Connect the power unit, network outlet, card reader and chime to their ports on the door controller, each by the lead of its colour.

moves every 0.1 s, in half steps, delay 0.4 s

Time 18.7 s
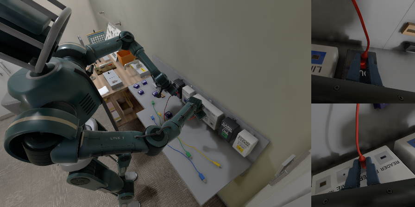C545 R542682402523587543448474582012e485617321 L513684450538587533448490585013e446592473

R500500500
R499500498 L499500498500500500500
R498498497 L499498498
R493488495 L493488495500498500500
R485474490500502500500e514482469 L486476492500496500500
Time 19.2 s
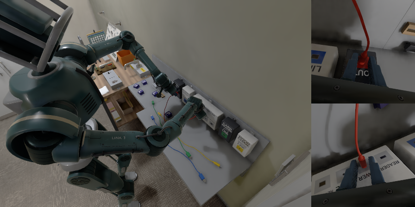C545 R543682402523587543448474582026e485617320 L513684450537587532448491585026e446592473

R481462479498508501500 L477464483498492501500
R477460465495516503503 L471460478497486502503
R479472452492524507500 L470470469494478506500
R487488441490532510500 L472488463492470509500
R491502436489536513500 L475498461490466510500
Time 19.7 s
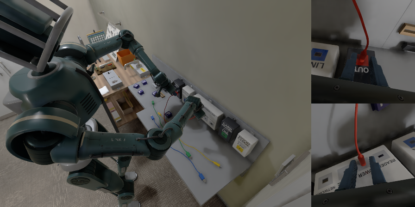C545 R540679400524587542449474582026e487616316 L511680449537587533447491584027e445591474

R490504434490536515500 L476502463488464511500
R489502437490536515500 L476502463487464510500
R489502437491538512500 L476502463488464507500
R490500439493538508500 L478502462489466504500
R491502436494538506500e500492463 L477502460490466503500
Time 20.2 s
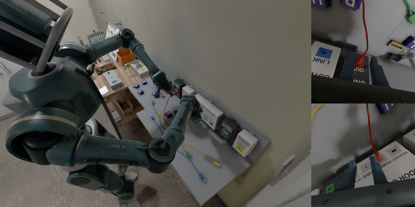C545 R536674384526593527478479595029e489611302 L503675439521592533426492567030e448589471

R491502436493538504500 L476500458492464502500e513504486
R492500438492540502500 L478500457494462501500e515504482
R492500438493540500500 L477500460497462499500e518506478
R492502438491538496500 L477502460499464498500
R492502438490538494500 L477500460502464496500
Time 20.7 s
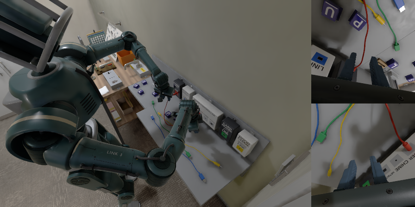C545 R533675369526596513510484598029e489610295 L497676430507595529410494544030e450591469

R493500440490538494500 L477500460505462497500
R494504441490538494500 L478502462508464498500
R495510443489538493500 L478504466511464498500
R495518443487538494500 L478508469511464498500
R495526447485538495500e496506498 L478514474509464499500
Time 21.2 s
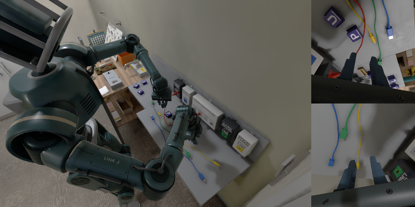C545 R531675352530595496544490589029e488610286 L491675419499596529401496511030e454593463

R498536448485536495500 L478522478510464501500
R501544453485536495500 L478528482510464501500
R499554454485536497500 L479536487512464500500
R500556461486534496500 L479544491511464503500
R501546469490524499500 L478550499509466504500
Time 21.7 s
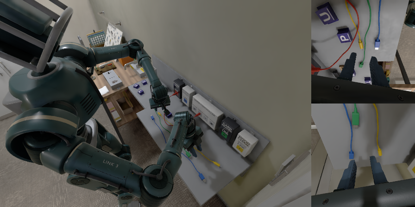C545 R530679337530592474572495569029e486611283 L485678410489593536403497477030e460597454

R502532480493516500500 L480552502509468504500
R499514491496508500500 L485542502508474502500
R499504498 L489528502505484501500
L494512501503492501500
hold
